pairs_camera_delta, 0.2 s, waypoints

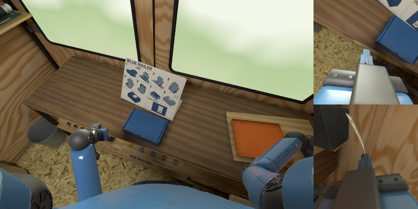R 844 210 661, 97 23 7, 23 -82 -52, 0. L -266 139 724, 0 7 100, 100 0 0, 0. Base. Head 0 56. Camera 860, 0 -56 -83

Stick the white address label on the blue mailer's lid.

R: position x=-36 y=-39 z=+17 rotation rx=-1.2 ry=+2.7 rz=+2.2 grip=-1 | L: position x=+0 y=+0 z=+0 | base forward=+0 left=+0 turn_left=+0.0
